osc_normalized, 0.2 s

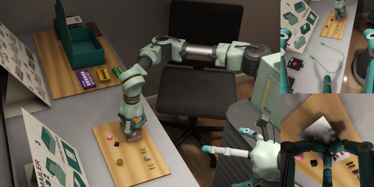R 516 -290 32, 2 -1 -100, -39 92 -1, 12, tips 0 -15 133, 11 7 132, -11 7 133. L 439 185 343, 33 -76 -56, -82 -53 24, 142, tips 0 82 147, 71 -41 147, -71 -41 147. Base. Camera 887 660 1040, -31 -71 -63, -92 39 0

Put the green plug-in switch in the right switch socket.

[0.000, 0.000, 0.000, 0.000, 0.000, 0.000, 0.87, 0.000, -0.004, 0.007, 0.000, 0.004, 0.007, -0.011, 0.009, 0.011, 0.000, 0.000, 0.000, 0.000, 0.000, 0.000, -1.00, 0.000, 0.000, 0.000, 0.000, 0.000, 0.000, 0.000, 0.000, 0.000, 0.000, 0.000, 0.000]
